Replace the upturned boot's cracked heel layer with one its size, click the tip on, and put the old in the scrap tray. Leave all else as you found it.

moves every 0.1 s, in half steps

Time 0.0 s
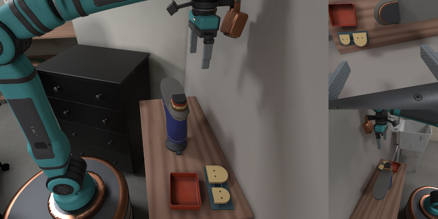C537 R526562395500600500483500599110

R498498500
R491502496500500498500
R477510492501500496500
R454524483502502488500
R431538475504502480500
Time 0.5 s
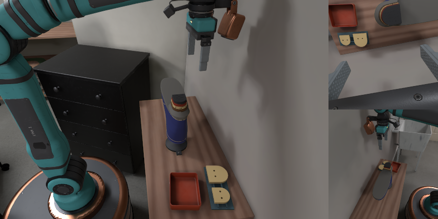C537 R524564394502600500484500599110

R408550469505504472500
R395558464505504464500
R393562462505506462500
R397562463505506464500
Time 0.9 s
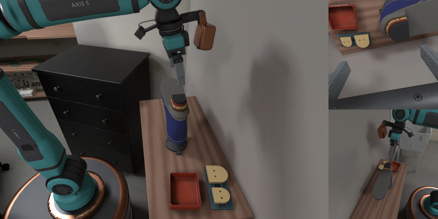C537 R508574388520598503486500599110

R414556468503504472500
R435544476502502480500
R460528484
R479514492
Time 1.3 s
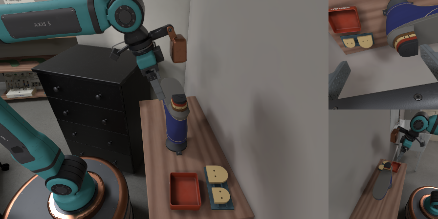C537 R496582384533594504488500599110

hold
hold
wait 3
R498496500
hold
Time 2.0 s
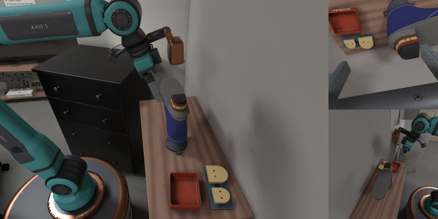C537 R495583384533594504488500599110

hold
hold
R506506509500500500465
R518514522
